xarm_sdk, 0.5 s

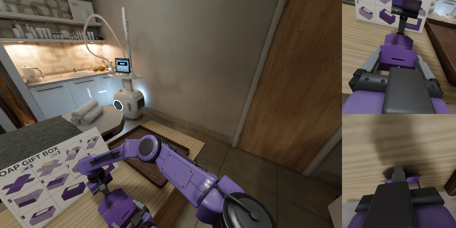R 586 -124 39, -17 -1 -99, 8 -100 0, 0. L 423 -138 66, 95 8 -31, 9 -100 0, 94. Base. Camera 108 -69 710, 57 -66 -49, -76 -65 0
right.set_servo_cartesian([586.4, -123.5, 39.2, -180.0, 9.8, 4.9])
right.set_gripper_position(0)
left.set_servo_cartesian([423.2, -137.8, 65.7, -180.0, -71.8, 5.1])
left.set_gripper_position(848)
base.move(0.0, 0.0, 0.0)

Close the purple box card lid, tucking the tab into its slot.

right.set_servo_cartesian([539.5, -127.4, 76.9, -180.2, 19.6, 4.9])
left.set_servo_cartesian([424.3, -137.1, 61.4, -179.6, -71.0, 4.8])
